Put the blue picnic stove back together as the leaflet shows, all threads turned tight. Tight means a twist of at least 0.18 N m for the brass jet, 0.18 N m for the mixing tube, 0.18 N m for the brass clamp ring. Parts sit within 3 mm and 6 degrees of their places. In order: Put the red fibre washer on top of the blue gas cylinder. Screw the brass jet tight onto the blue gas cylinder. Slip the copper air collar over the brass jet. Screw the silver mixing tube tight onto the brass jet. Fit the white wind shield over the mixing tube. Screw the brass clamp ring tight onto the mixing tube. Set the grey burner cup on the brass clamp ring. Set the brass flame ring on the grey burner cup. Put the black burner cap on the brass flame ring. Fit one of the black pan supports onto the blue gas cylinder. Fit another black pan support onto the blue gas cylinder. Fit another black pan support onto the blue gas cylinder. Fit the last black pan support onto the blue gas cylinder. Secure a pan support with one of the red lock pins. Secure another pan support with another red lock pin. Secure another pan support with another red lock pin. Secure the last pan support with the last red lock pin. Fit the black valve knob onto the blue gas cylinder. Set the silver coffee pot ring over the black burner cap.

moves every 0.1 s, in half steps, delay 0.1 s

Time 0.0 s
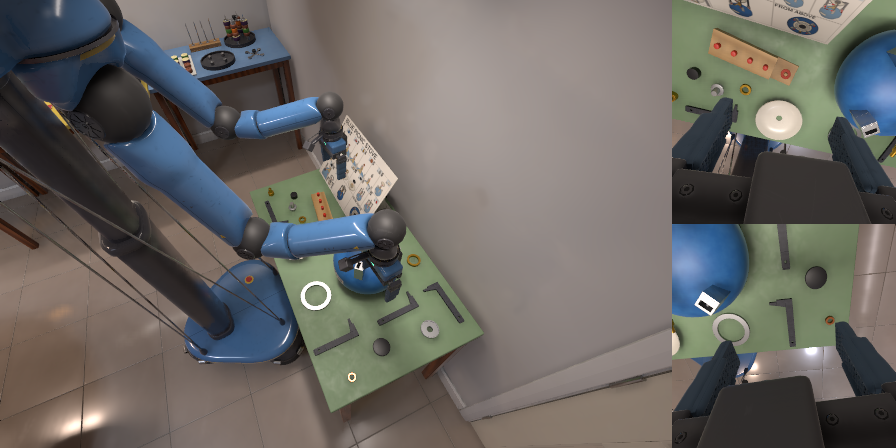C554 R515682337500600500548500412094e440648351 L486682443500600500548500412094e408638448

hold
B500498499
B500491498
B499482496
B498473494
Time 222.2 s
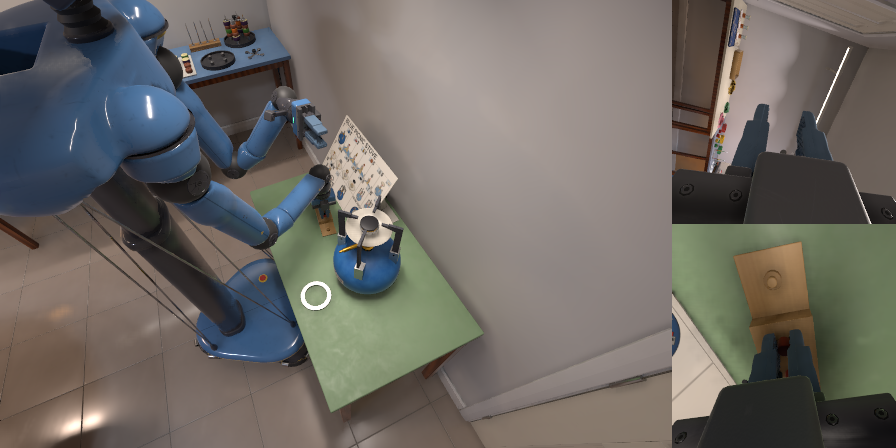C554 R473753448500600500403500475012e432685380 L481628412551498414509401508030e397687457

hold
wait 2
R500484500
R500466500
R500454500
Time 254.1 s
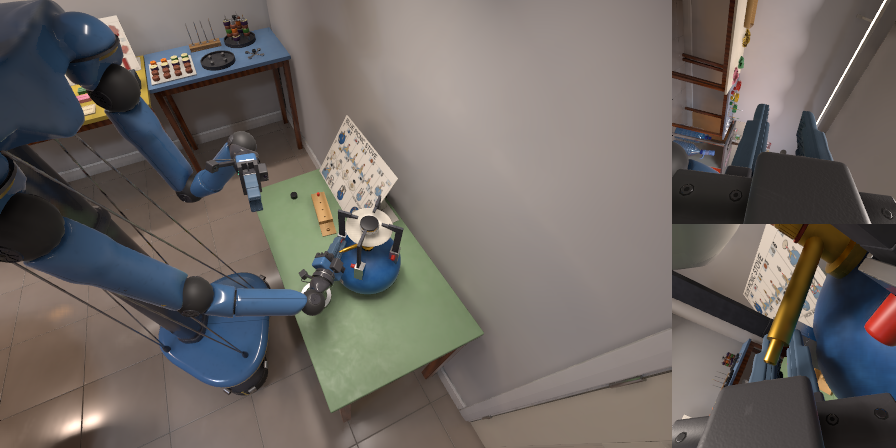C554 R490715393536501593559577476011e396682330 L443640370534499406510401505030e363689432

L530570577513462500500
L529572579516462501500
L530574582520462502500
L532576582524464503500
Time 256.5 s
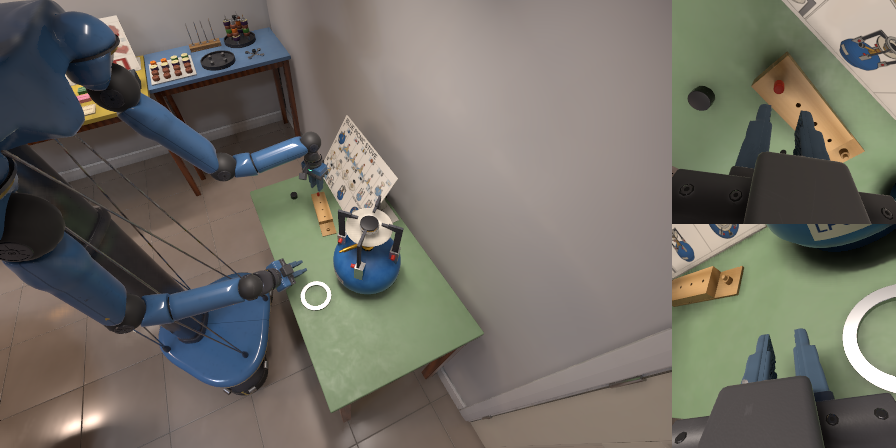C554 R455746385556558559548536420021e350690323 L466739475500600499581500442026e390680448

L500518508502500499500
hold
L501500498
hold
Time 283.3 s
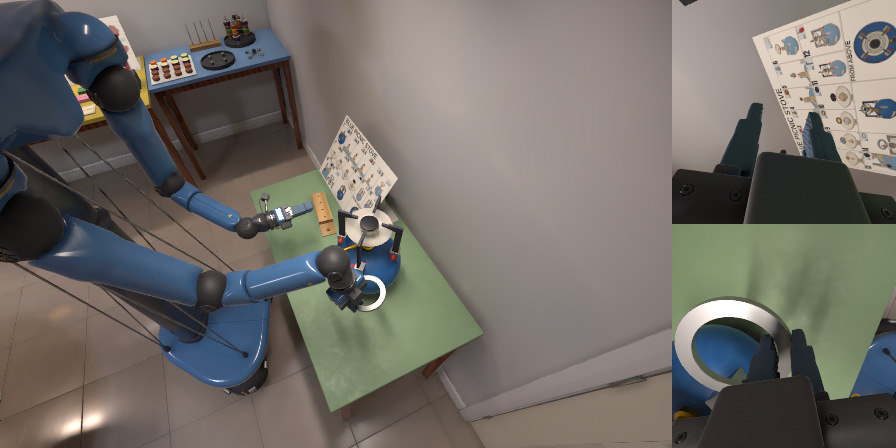C554 R502707332523597496430513430016e411673330 L465710426592500539481586546041e342689439

R574424505496478493500
R570422516495474494500
R564420529495472496500
R554422545494468500500
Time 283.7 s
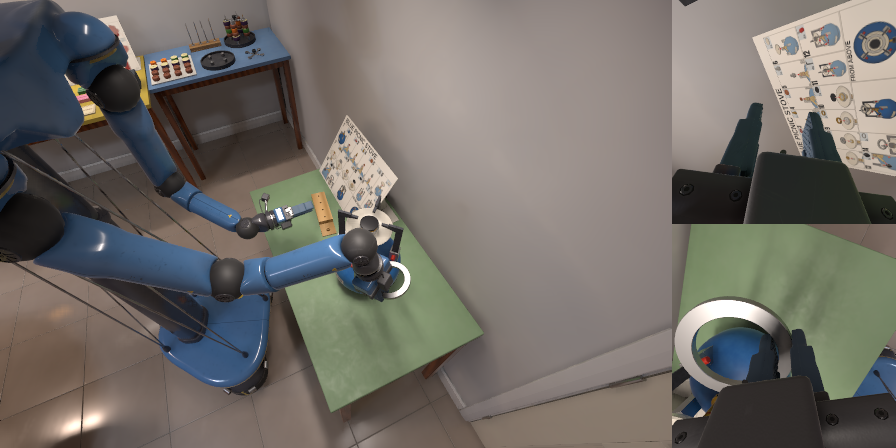C554 R519690334527596496445512418016e425660331 L465710426592500539481586546041e342689439

R543428560494462505500
R525436578495458509500
R507446590496454513500
R487462596496450515500
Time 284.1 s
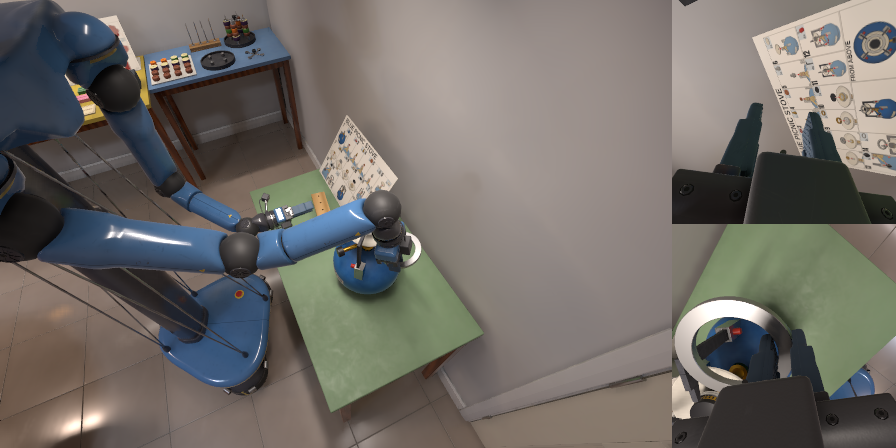C554 R527676349522598499471506404016e437643337 L465710426592500539481586546041e342689439

R470478597494450519500
R457496592496452522500
R454506580498456520500
R464516554499468516500
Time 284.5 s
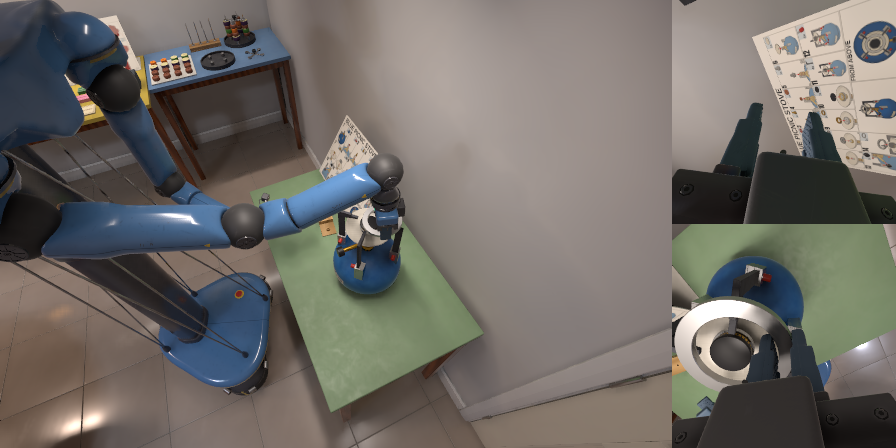C554 R519673370507600501509500400016e440632348 L465710426592500539481586546041e342689439

R477520529499482510500
R489512509501492504500
hold
R498498499
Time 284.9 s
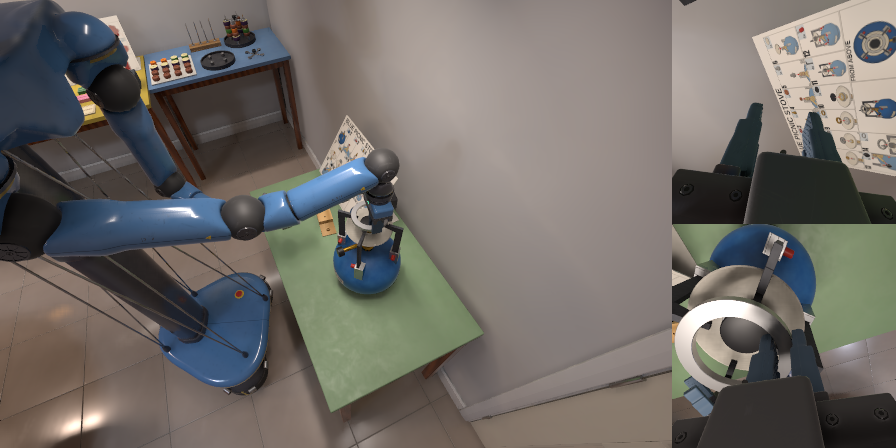C554 R515676376500600500522500402016e440630352 L465710426592500539481586546041e342689439

hold
R499500502
R500510500
R500520500502500501500
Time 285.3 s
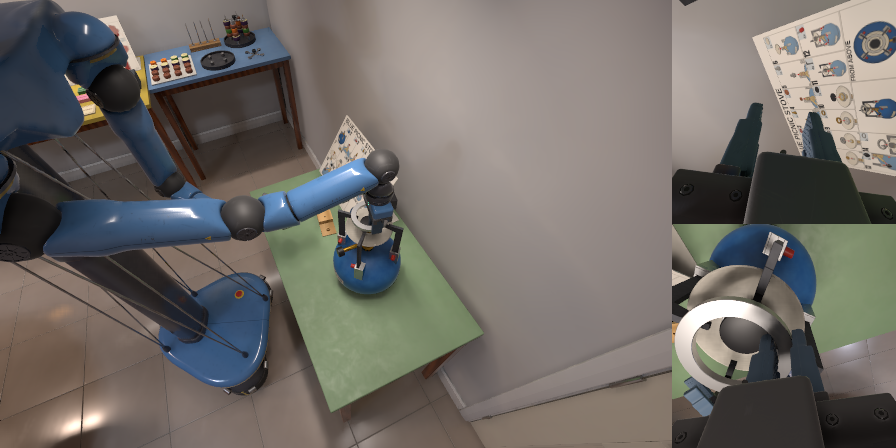C554 R515677376500600500522500402016e440630352 L465710426592500539481586546041e342689439

R500522500
R500514500
R500506500
hold
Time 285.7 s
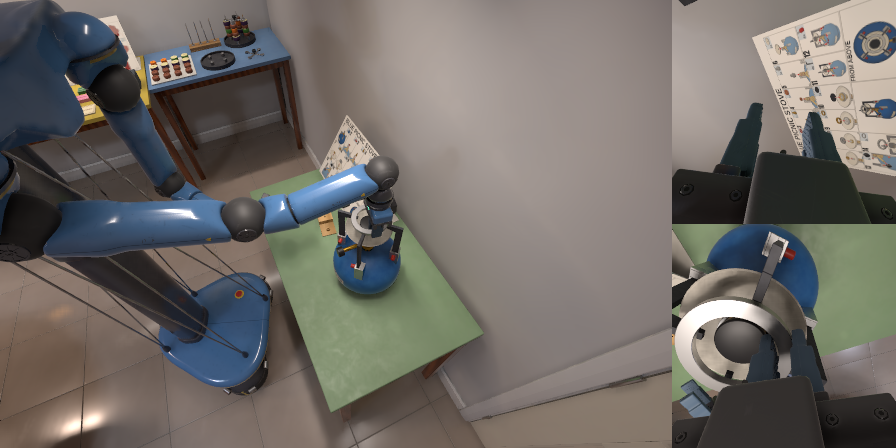C554 R515681376499600501522501402016e439631352 L465710426592500539481586546041e342689439

hold
R498500499500500500510
hold
hold
R500500500
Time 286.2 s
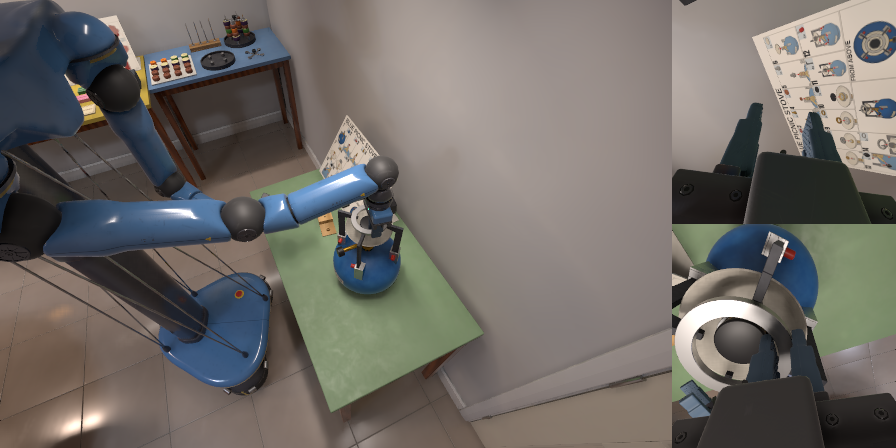C554 R515681376500600500522501402019e439631352 L465710426592500539481586546041e342689439

R500496500
R500480500
R501464502
R501452517501498490500
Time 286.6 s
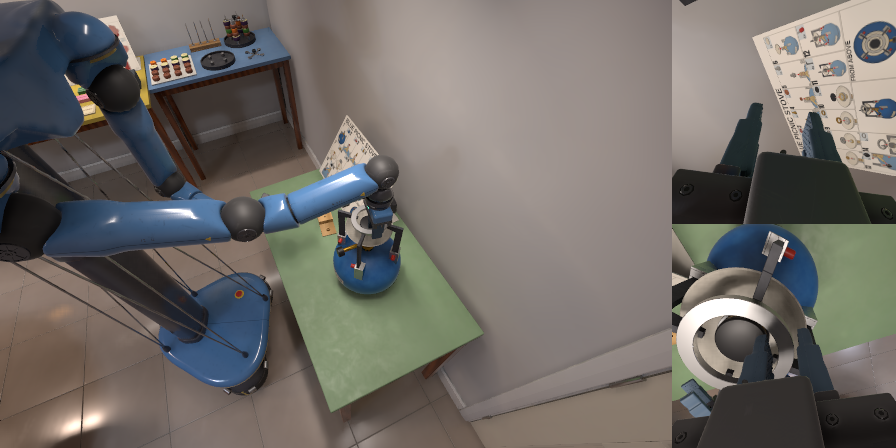C554 R515680376499600501522501402026e440630352 L465710426592500539481586546041e342689439

R498448535502494478500
R488460540505494468500
R479478538508496465500
R462498524508498465500
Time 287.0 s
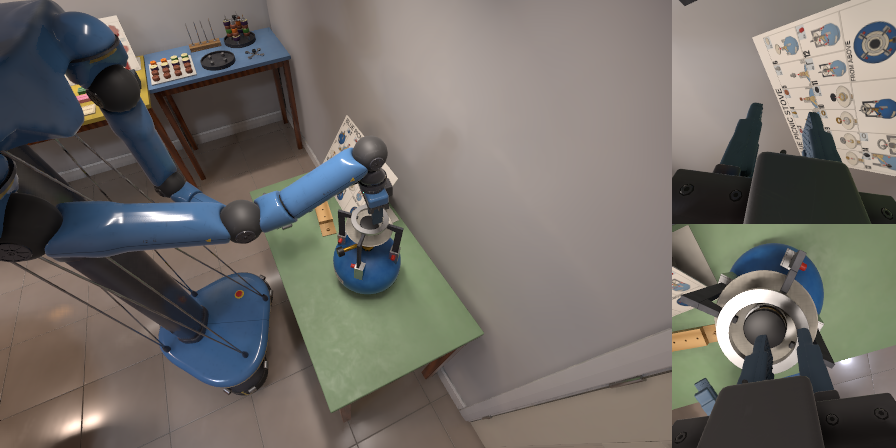C554 R515669382515599503525500403026e435638354 L465710426592500539481586546041e342689439

R450512508510500465540
R434528489510502472540
R424540474510502480540
R420552468508500488540
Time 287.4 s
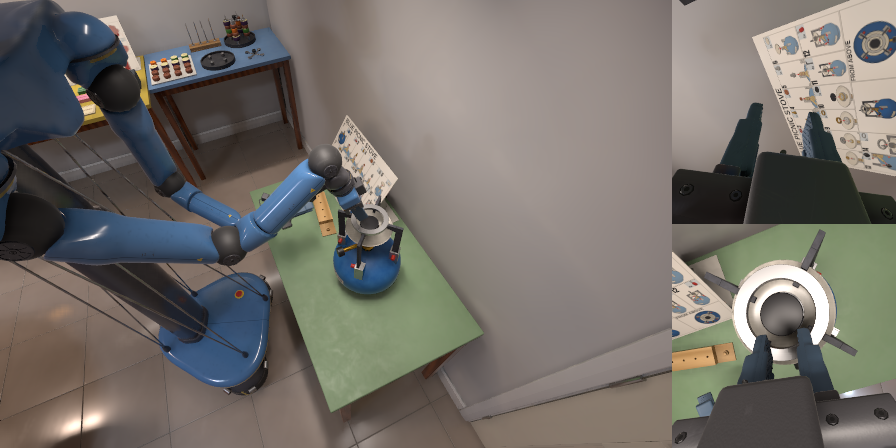C554 R504671384539591511525501403030e419661352 L465710426592500539481586546041e342689439

R421558464504500495535
R423564463499500502500
R425568464498498508500
R427570466497496512500
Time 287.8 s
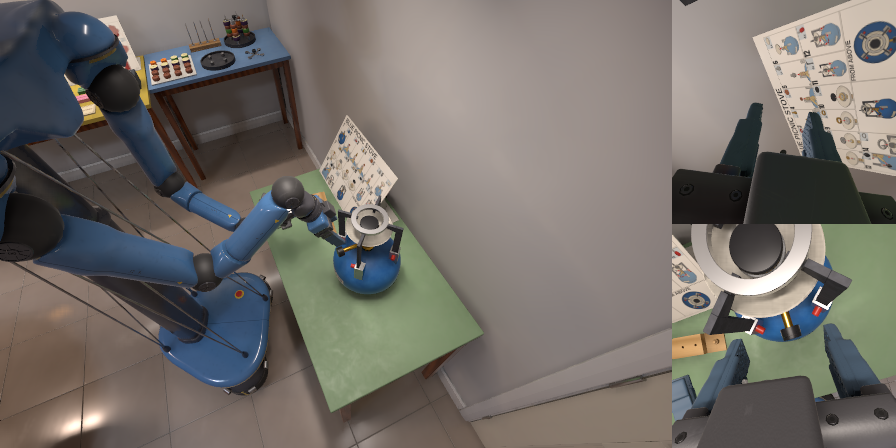C554 R486683376544589514525503403080e400678344 L465710426592500539481586546041e342689439

R428570467496496513500
R430570469496496515500
R435566473495494517500
R450550479496496513500
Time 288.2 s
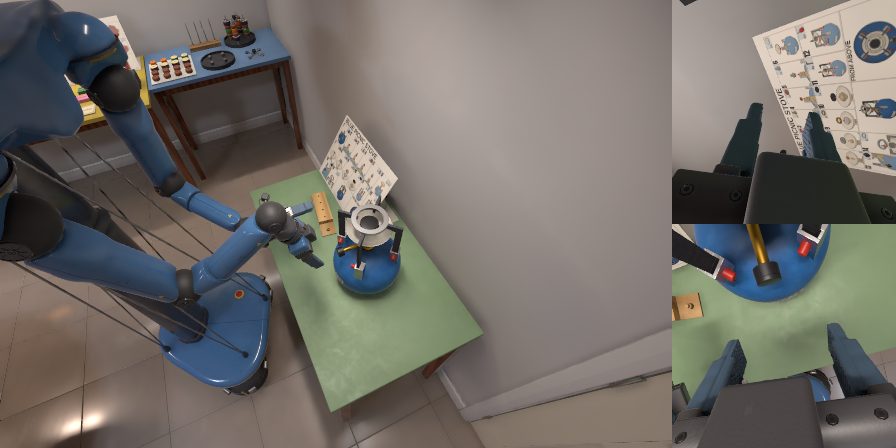C554 R470699369535593512527502404080e385685337 L465710426592500539481586546041e342689439

R468534489497498510500
R485518496498498506500
hold
hold
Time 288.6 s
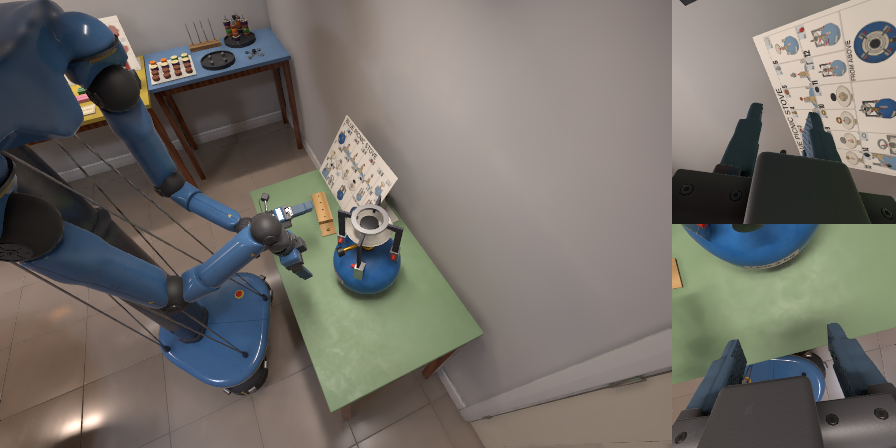C554 R462707366528595511530503405080e379687334 L465710426592500539481586546041e342689439

hold
hold
hold
hold
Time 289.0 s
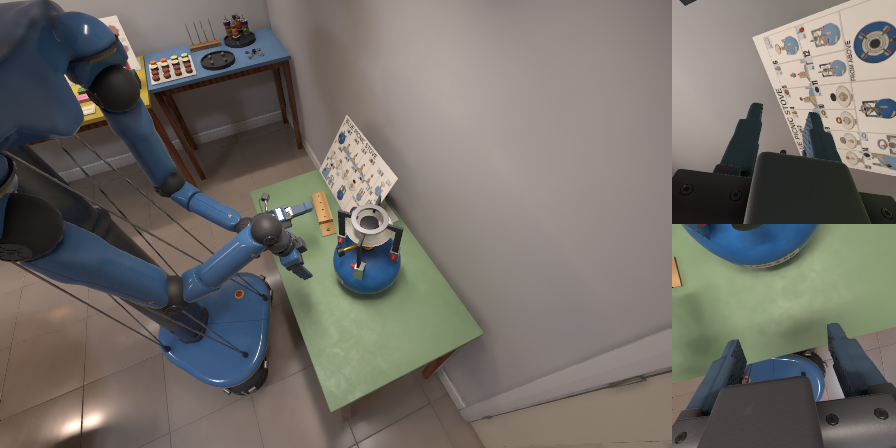C554 R462707366527596511530503405080e379687334 L465710426592500539481586546041e342689439

hold
hold
hold
hold
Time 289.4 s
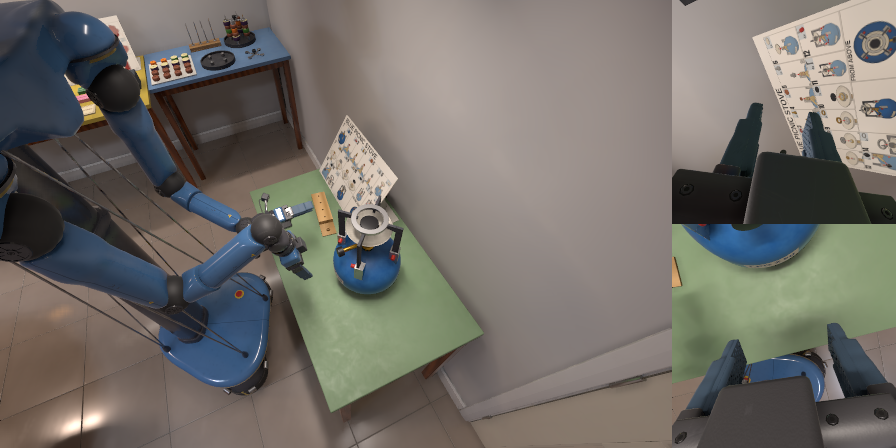C554 R462707366527596511530503405080e379687334 L465710426592500539481586546041e342689439

done
